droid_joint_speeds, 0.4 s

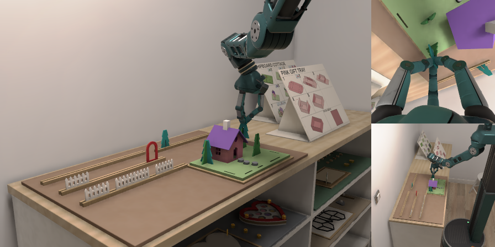R joints 41 38 50 -31 -102 -67, 417 -348 926, 11 4 -99, 91 39 11, 0, tips 0 -7 150, 10 6 152, -6 4 150. Torso joints 816. Base. Camera -107 744 1193, 56 -80 -23, -82 -57 -1

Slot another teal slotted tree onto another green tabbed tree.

[0.00, 0.01, -0.08, 0.01, 0.06, 0.03, 0.99, 0.000, 0.000, 0.000, 0.000, 0.000, 0.000, 0.000, 0.000, 0.000, 0.000, 0.000, 0.000, 0.000]
